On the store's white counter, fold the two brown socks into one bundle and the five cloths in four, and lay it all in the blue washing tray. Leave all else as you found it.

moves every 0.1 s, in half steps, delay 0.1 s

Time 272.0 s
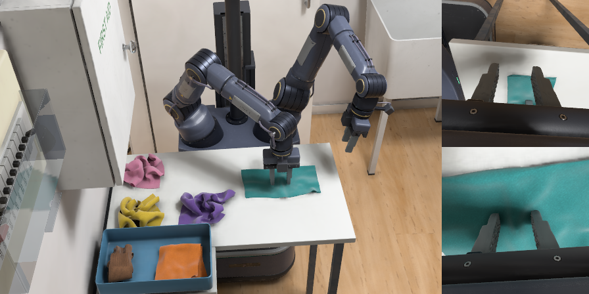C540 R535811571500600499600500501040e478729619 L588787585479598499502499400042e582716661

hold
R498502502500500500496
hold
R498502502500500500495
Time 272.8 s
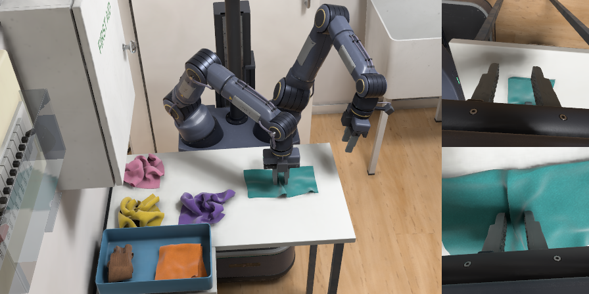C540 R535811571500600499600500501023e478729619 L588787585479598499502499400042e582716661

hold
R496502502502500500495
hold
R498502502
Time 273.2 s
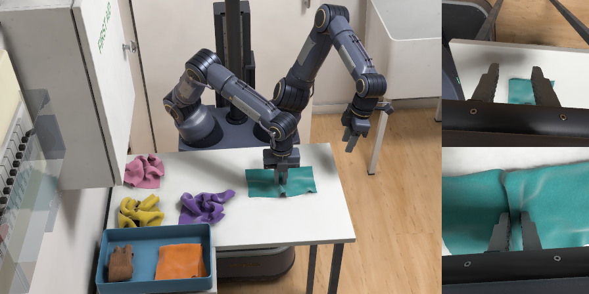C540 R535811571500600500600500501013e478729619 L588787585479598499502499400042e582716661

hold
R498502502500500500496
hold
hold
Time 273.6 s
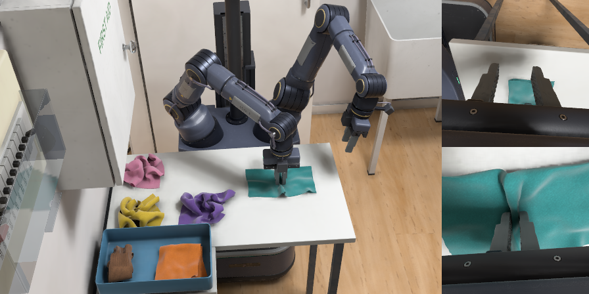C540 R535811571500600500600500501010e478729619 L588787585479598499502499400042e582716661

hold
R498502502500500500497
R498502502500500500497
R498502502500500500503
hold
R498502502500500500495
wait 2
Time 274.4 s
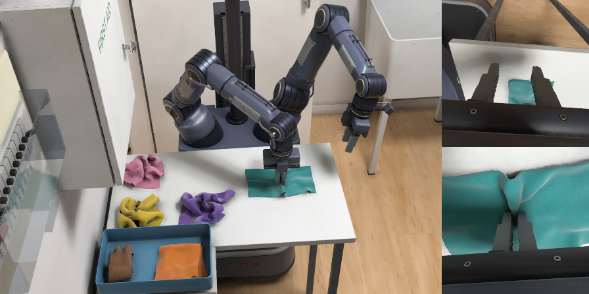C540 R535811571500600500600500501006e478729619 L588787585479598499502499400042e582716661

hold
hold
hold
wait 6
R496486502
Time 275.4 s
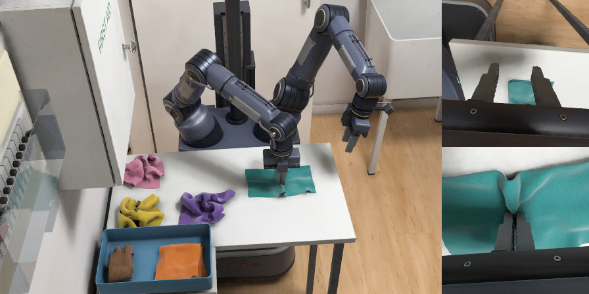C540 R535811571500600500600500501003e478729619 L588787585479598499502499400042e582716661

R496470502
R498456502
R498452504
R496446502498494500500
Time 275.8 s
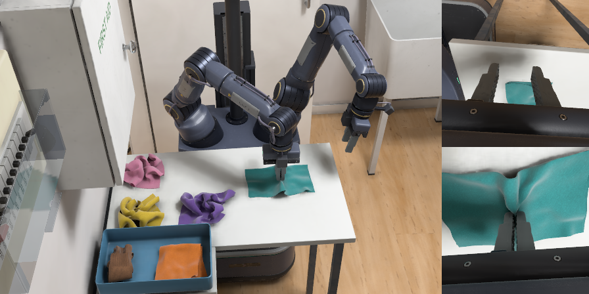C540 R535805571500600500600500501003e477728620 L588787585479598499502500400042e582716661

R492442498496488500500
R486438494494478500500
R482436493494470500500
R478436491494466502500
